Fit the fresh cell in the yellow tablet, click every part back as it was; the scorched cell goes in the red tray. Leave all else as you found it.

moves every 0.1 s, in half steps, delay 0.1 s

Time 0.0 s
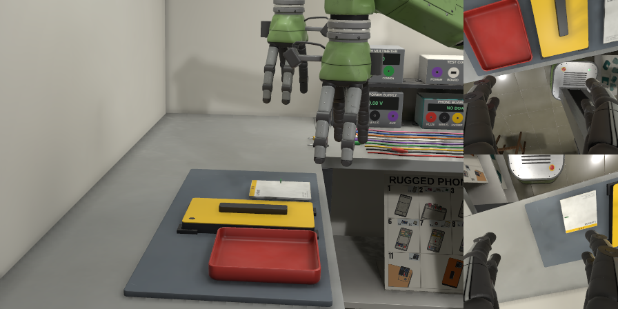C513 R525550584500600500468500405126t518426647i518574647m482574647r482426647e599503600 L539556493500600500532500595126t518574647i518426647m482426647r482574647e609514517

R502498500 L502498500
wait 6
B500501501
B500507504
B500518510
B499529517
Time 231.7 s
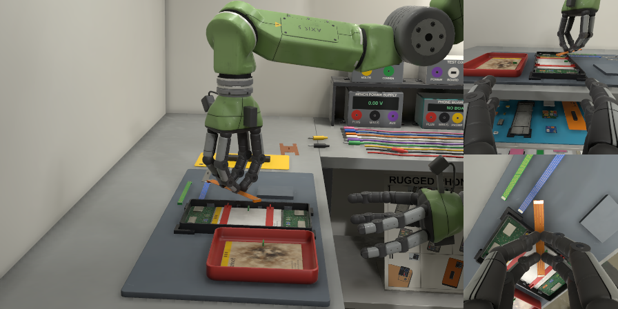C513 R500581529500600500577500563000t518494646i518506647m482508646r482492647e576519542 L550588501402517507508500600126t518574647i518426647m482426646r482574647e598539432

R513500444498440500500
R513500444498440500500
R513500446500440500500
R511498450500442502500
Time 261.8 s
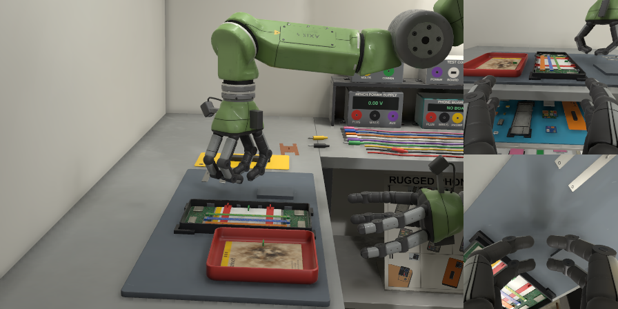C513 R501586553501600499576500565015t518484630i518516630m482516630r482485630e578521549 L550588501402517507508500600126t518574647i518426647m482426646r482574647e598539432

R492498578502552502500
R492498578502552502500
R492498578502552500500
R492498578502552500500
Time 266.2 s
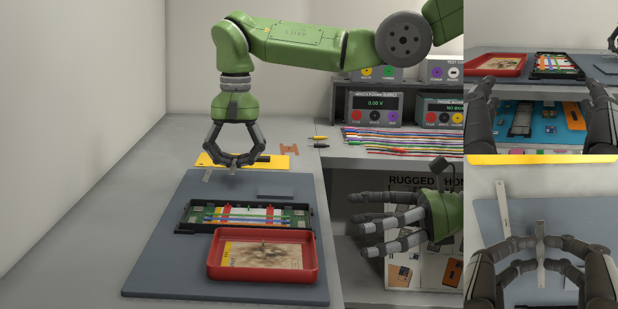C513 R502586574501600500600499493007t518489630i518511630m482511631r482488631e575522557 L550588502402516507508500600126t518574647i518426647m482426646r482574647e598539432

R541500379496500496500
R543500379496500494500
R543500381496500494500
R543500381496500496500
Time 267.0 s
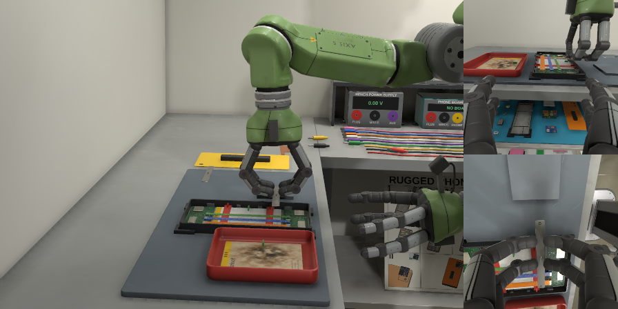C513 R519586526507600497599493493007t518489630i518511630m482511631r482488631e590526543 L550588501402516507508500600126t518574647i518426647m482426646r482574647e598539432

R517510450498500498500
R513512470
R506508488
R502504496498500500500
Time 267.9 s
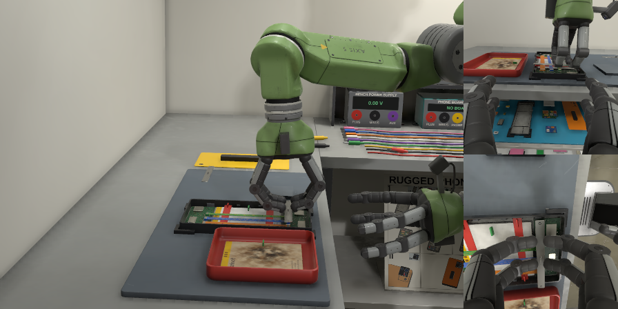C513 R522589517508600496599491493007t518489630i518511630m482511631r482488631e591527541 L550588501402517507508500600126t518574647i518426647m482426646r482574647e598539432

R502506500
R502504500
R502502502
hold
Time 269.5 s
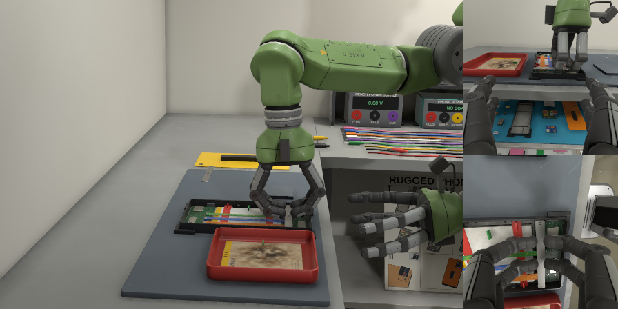C513 R522591517508600499599491493007t518489630i518511631m482511631r482488631e591527541 L550588501402517507508500600126t518574647i518426647m482426646r482574647e598539432

R502500500
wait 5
R502502500
hold
hold
R502500500t500501500i500497499m500497498r500502499
Rt500501500i500499500m500499500r500501500
Rt500499500i500501500m500501500r500499500
R502498500t500498500i500502500m500502500r500498500
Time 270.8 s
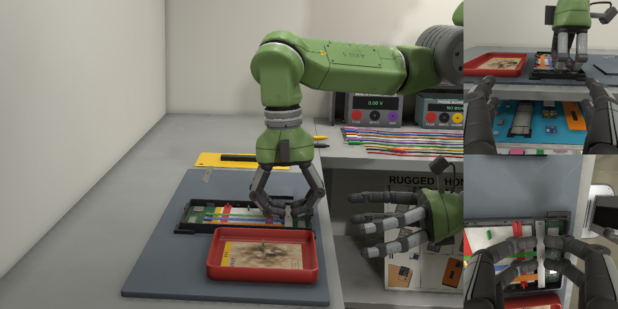C513 R522591517508600499599491493007t518489630i518512631m482511631r482488631e591527541 L550588501402517507508500600126t518574647i518426647m482426646r482574647e598539432

Rt500497500i500503500m500503500r500497500
R500494500t500497500i500503500m500504500r500497500
R500492502
R502492502t500499501
Ri500501500r500499500
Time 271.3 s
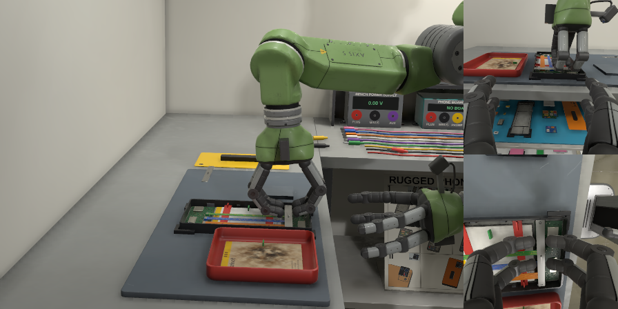C513 R522590517508600499599491493013t518485630i518515631m482515631r482485631e591527541 L550588501402517507508500600126t518574647i518426647m482426646r482574647e598539432

hold
hold
R500500484t500505500i500495500m500494500r500505500
R499500472502502500500
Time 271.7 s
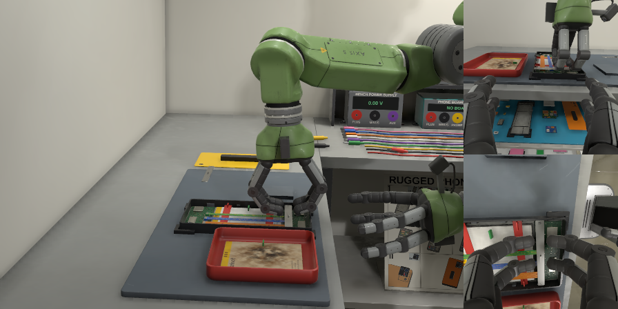C513 R523590517508600499599491493014t518485631i518515631m482516631r482485631e591527541 L550588501402517507508500600126t518574647i518426647m482426646r482574647e598539432

R500500478t500505500i500495500m500494500r500505500
Rt500504500i500494500m500494500r500505500
R502502500t500503500i500495500m500494500r500505500
R500506502t500504500i500495500r500505500
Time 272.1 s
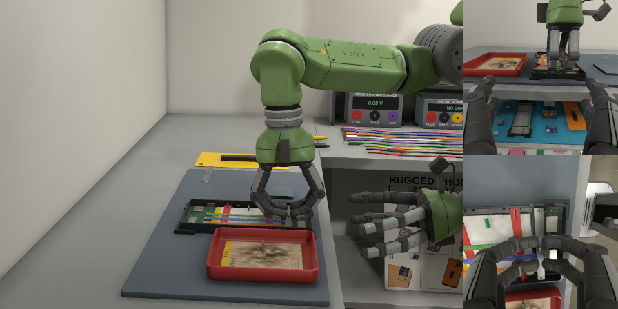C513 R522590514509600500599491492001t518492631i518508631m482508631r482491631e590527540 L550588501402517507508500600126t518574647i518426647m482426646r482574647e598539432

R500508502t500500499i500499499m500498499r500501499
R502510500t500506495i500488492m500488492r500511493
R504516500t500515488i500476481m500476480r500523482
R506520500t500521482i500469470m500468469r500531471
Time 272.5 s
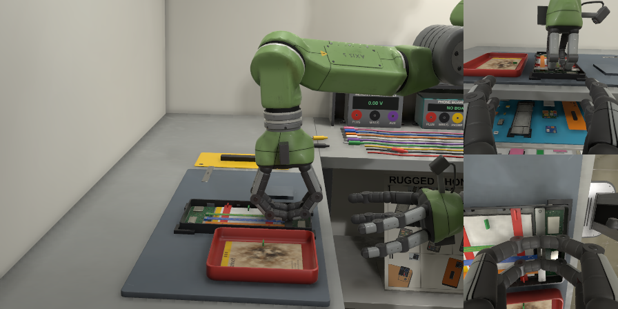C513 R522592514508600499599492492000t518494628i518505629m482504629r482494629e589527540 L550588501402516507508500600126t518574647i518426647m482426646r482574647e598539432

R506524502r500531472
R508528502t500520484i500470472m500469472r500531473
R508532502
R508534502
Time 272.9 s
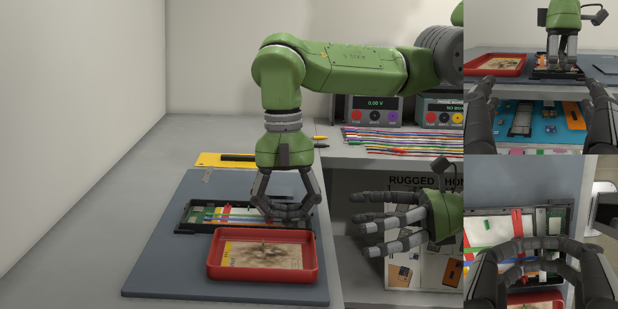C513 R522592514507600499599493492000t518495628i518505629m482504629r482494628e589527540 L550588501402516507508500600126t518574647i518426647m482426646r482574647e598539432

hold
R508530502
R508516502
R506502502
R506500500
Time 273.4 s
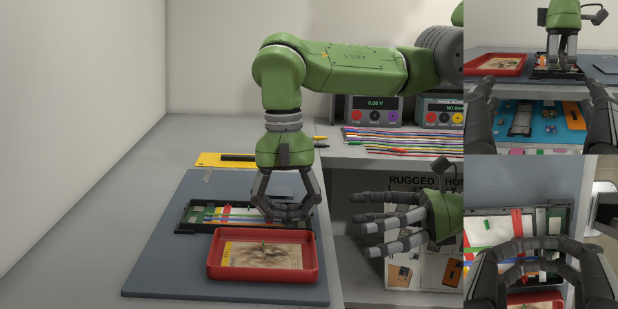C513 R522592514507600499599493492000t518495628i518505629m482504629r482494629e589528540 L550588501402516507508500600126t518574647i518426647m482426646r482574647e598539432

R506500500m500469471r500531472
hold
Ri500469471
R504498502i500470472m500470471r500531472
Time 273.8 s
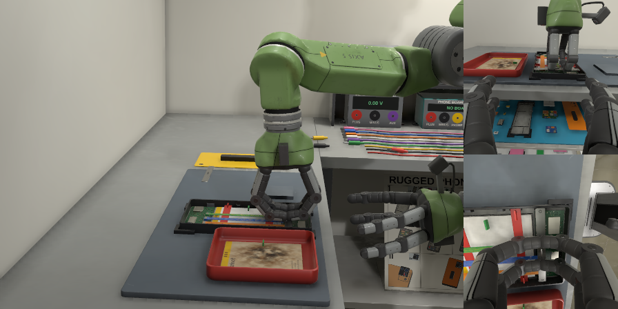C513 R522592514508600499599492492000t518495628i518505629m482504630r482494629e590527540 L550588501402517507508500600126t518574647i518426647m482426646r482574647e598539432

R498482510t500513489i500477481m500477480r500524481
R489468524t500500497i500495494m500495494r500506494
R475470557500500502500t500491502i500509501m500510501r500492501
R464482589t500490502i500512501m500512501r500490501
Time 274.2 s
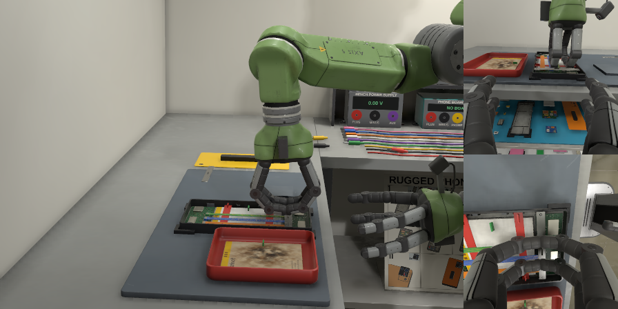C513 R521588517508600499599492493000t518493628i518505628m482505629r482494628e589526541 L550588501402517507508500600126t518574647i518426647m482426646r482574647e598539432

R456492607500500504500i500510503
R454498613502500504500t500497501i500505501m500505501r500496501
R453500615502502504500
R451498615502502504500
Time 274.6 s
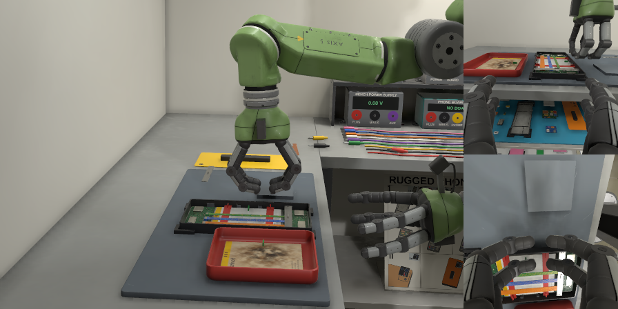C513 R512586536507600499599493492014t518485630i518515630m482515630r482485630e585525544 L550588501402517507508500600126t518574647i518426647m482426646r482574647e598539432

R452498613502500506500
R454498613
R454498613504500506500
R454498613
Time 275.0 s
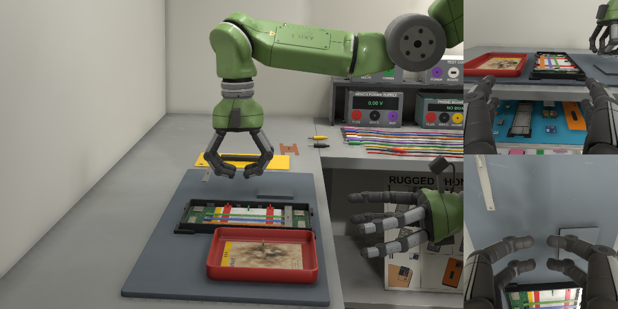C513 R502586560504600499600496492015t518485631i518516630m482515631r482485630e576522551 L550588501402517507508500600126t518574647i518426647m482426646r482574647e598539432

R456500609502502506500
R456500603
R464508585502500504500
R473514563
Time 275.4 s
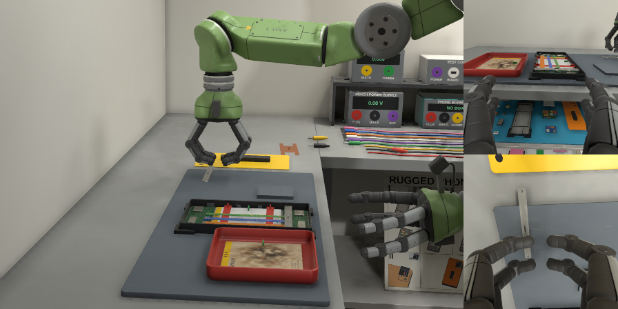C513 R492587583501600499600499491015t518485631i518516630m482515631r482485630e564518561 L550588501402517507508500600126t518574647i518426647m482426646r482574647e598539432

R487522532
R496522510
R502514498
hold
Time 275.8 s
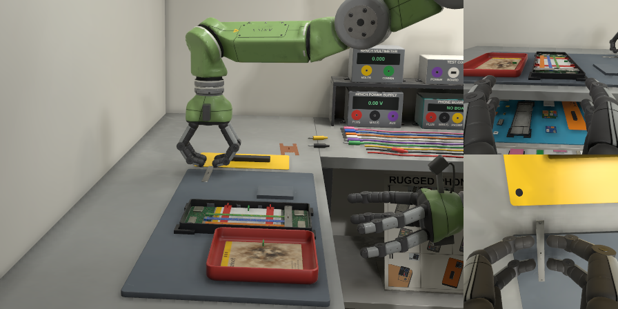C513 R488591592501600499600499491015t518485631i518516630m482516631r482485630e559515566 L550588502402517507508500600126t518574647i518426647m482426646r482574647e598539432

R502500496
hold
R502500498
R502504498
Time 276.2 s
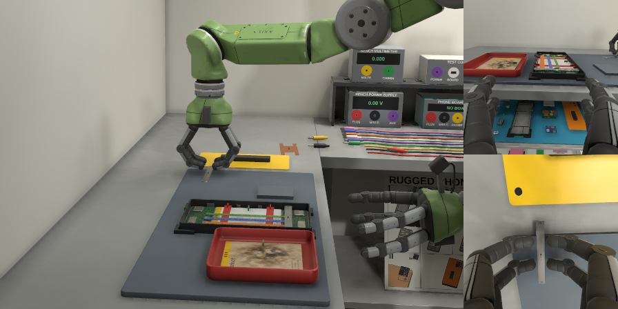C513 R488592592500600500600500491015t518485631i518516630m482516631r482485630e559515565 L550588502402516507508500600126t518574647i518426647m482426646r482574647e598539432

R504510496
R504514496
R502514496
hold
